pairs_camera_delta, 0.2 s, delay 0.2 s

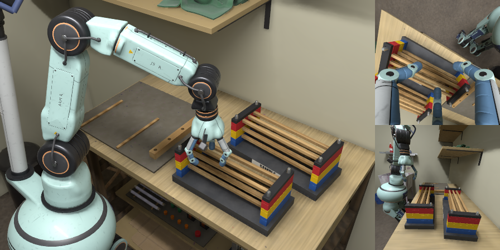R 65 90 1148, 9 78 61, -76 -34 55, 70, tips 0 -43 147, 37 22 147, -37 22 146. Base. Camera 1033, -4 -79 -61

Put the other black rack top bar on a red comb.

done
